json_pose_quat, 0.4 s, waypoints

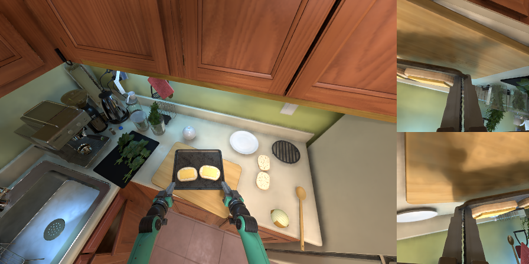R 525 -135 1017, 80 17 -58, 0 96 28, 2. L 522 135 1017, 79 -17 -59, 0 96 -27, 2. Base. Head 0 52. Camera 275 0 1785, 61 0 -79, 0 -100 0
{"right": {"position": [0.525, -0.135, 1.017], "rotation": [0.440, 0.065, 0.886, 0.127], "gripper": 0.002}, "left": {"position": [0.522, 0.135, 1.017], "rotation": [0.436, -0.061, 0.889, -0.123], "gripper": 0.002}, "base": [0.000, 0.000, 0.000], "head": [-0.001, 0.909]}

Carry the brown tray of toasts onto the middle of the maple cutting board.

{"right": {"position": [0.527, -0.135, 0.975], "rotation": [0.441, 0.067, 0.886, 0.125], "gripper": 0.000}, "left": {"position": [0.524, 0.135, 0.975], "rotation": [0.440, -0.061, 0.888, -0.121], "gripper": 0.000}}
